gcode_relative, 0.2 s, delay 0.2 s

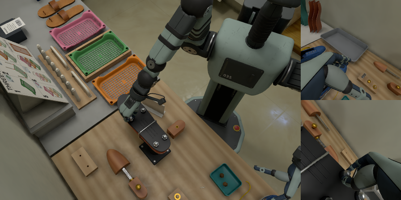R 440 -322 188, 0 -2 -100, 92 -39 1, 5, tips 13 27 104, 13 52 105, 6 38 53, -8 36 47. L 529 156 355, 24 -75 -61, -78 -52 33, 81, tips 13 10 103, 18 -89 104, 3 -89 105, -11 -90 102. Base. Camera 775 -75 1093, -43 -21 -88, -43 90 0

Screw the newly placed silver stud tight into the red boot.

T1 G91 G1 X0.4 Y0.2 Z-0.5 A0.0 B0.0 C5.8 S8.3
T1 M100 (thumb) -0.3 -1.2 0.3
T1 M100 (index) -0.1 1.3 0.3
T2 G91 G1 X0.2 Y0.4 Z-0.1
